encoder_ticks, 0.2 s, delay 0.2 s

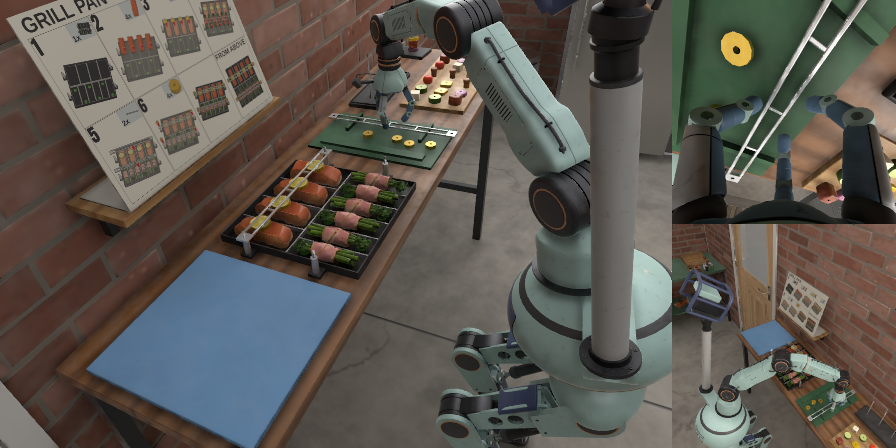R joints 45 38 65 9 70 50, 430 -425 37, 0 0 -100, -12 -99 0, 56, tips 0 -37 147, 31 18 147, -31 18 147. Torso joints 147. Base. Camera 48 810 692, 34 -71 -62, -93 -36 -10
2558,2477,2786,2148,2839,2611,56,0,-37,147,31,18,147,-31,18,147,147,0,0,2048

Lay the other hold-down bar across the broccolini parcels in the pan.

2556,2480,2796,2149,2824,2611,56,0,-37,147,31,18,147,-32,18,146,147,0,0,2048
